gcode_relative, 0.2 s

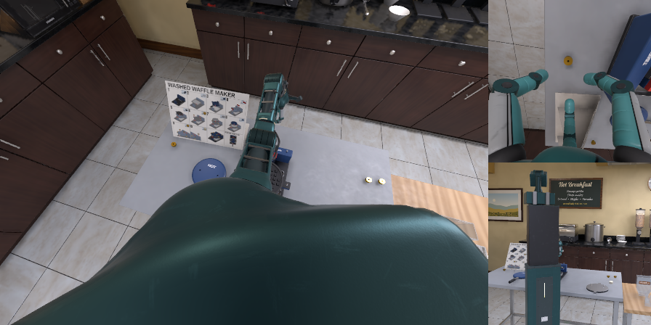R 591 -336 160, -1 1 -100, -57 82 1, 61, tips 0 -48 153, 30 17 153, -29 17 152. Base. Camera 89 -19 809, 41 -13 -90, -30 -95 0

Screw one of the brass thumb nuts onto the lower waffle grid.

G91 G1 X4.9 Y-2.2 Z-0.3 A0.0 B0.0 C1.6 S49.8
M100 (thumb) 0.0 7.5 0.0
M100 (index) -1.6 -1.0 0.0
M100 (middle) 1.3 -0.2 0.0
